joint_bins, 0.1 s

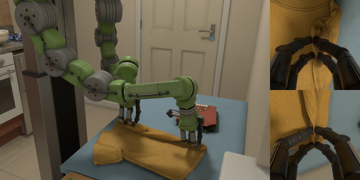R joints -19 23 25 52 160 106 77, 604 49 40, 12 29 -95, -1 96 29, 0, tips 18 -11 147, 18 6 148, -18 6 148, -18 -9 148. L joints -38 -34 58 88 117 149 66, 321 26 50, 0 5 -100, 0 100 5, 0, tips 18 3 148, 18 -12 147, -18 -7 148, -18 9 147. Torso joints 677. Base. Camera 861 -765 574, -51 78 -36, 84 55 0

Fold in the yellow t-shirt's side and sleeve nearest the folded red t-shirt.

129 128 128 128 129 127 127 0 128 128 128 128 128 128 128 128 128 128 128 128 128 130 125 128 130 126 130 0 128 128 128 128 128 128 128 128 128 128 128 128 128 128 128 128
